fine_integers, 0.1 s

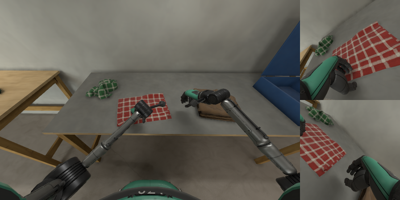R 530 -217 121, 16 7 -98, 91 38 17, 16, tips 16 31 124, 21 62 125, 4 63 125, -12 62 121, -28 64 110. L 469 51 53, -5 -1 -100, -92 -39 5, 36, tips 15 -20 124, 21 -72 125, 4 -70 126, -13 -73 122, -28 -72 109. Base. Head 0 42. Camera 107 0 578, 71 0 -71, 0 -100 0
52999,-21700,12071,16767,25306,2208,1627,1552,3128,12402,2089,6241,12509,368,6270,12484,-1240,6240,12146,-2754,6413,10952,46915,5056,5303,25813,-17193,-512,3629,1515,-1990,12444,2070,-7203,12543,402,-7035,12573,-1264,-7281,12183,-2790,-7215,10905,0,0,0,12,7332

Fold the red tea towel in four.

53353,-19529,10525,16566,25732,1724,807,1552,3228,12402,2089,6141,12509,468,6270,12484,-1242,6235,12148,-2748,6399,10953,46942,5854,5869,25401,-17897,-419,2794,1515,-2390,12444,2070,-6703,12543,401,-6435,12573,-1264,-6681,12183,-2788,-6791,10903,-21,-1,1,-14,7332
